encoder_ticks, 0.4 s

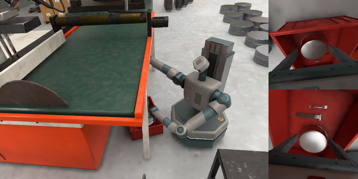R joints -10 106 -42 120 87 -23 -49, 341 -525 180, 17 21 -96, -94 33 -10, 128. L joints 59 -12 -86 84 -118 74 160, 413 -320 187, -8 -38 -92, 93 -37 7, 128. Torso joints 100. Camera 1271 695 1612, -45 -66 -60, -79 61 -8
1930,3249,1574,3414,3040,1789,1488,128,2722,1909,1068,3002,710,2885,3870,128,100

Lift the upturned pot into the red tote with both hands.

1966,3309,1553,3442,3136,1795,1426,128,2760,1925,1100,3053,747,2928,3880,128,100
